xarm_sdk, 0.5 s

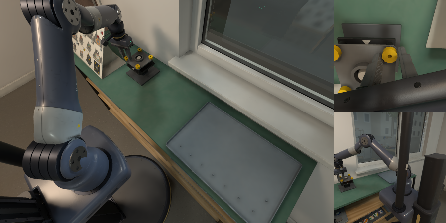R 520 375 125, 0 -1 -100, -31 95 -1, 29. Base. Camera 208 -304 691, 32 40 -86, 70 -71 -7
arm.set_servo_cartesian([520.2, 374.5, 125.0, -179.7, -0.1, -161.7])
arm.set_gripper_position(227)
base.move(0.0, 0.0, 0.0)

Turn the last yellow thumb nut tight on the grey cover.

arm.set_servo_cartesian([520.2, 372.2, 124.9, -180.0, -0.1, -192.5])
arm.set_gripper_position(142)
base.move(0.0, -0.1, 0.0)
